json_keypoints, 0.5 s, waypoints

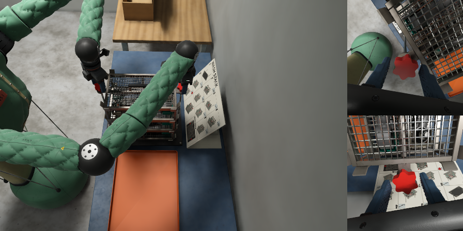R 926 -4 357, 0 1 -100, -12 99 1, 54. L 554 15 355, 0 -1 -100, 66 -75 1, 54. Base. Camera 784 -694 1221, 9 53 -85, 100 -8 5
{"right": {"points": [925.3, -4.8, 477.1, 930.1, -40.6, 356.9, 921.2, 32.6, 357.4]}, "left": {"points": [554.1, 16.1, 475.0, 578.7, -12.7, 355.3, 529.4, 42.9, 354.8]}, "base": [0.0, 0.0, 0.000]}

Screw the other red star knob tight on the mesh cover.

{"right": {"points": [925.1, -4.8, 477.1, 921.2, -20.6, 357.0, 929.6, 12.0, 357.2]}, "left": {"points": [553.7, 15.8, 476.0, 560.5, 5.9, 356.0, 546.4, 23.4, 355.9]}}
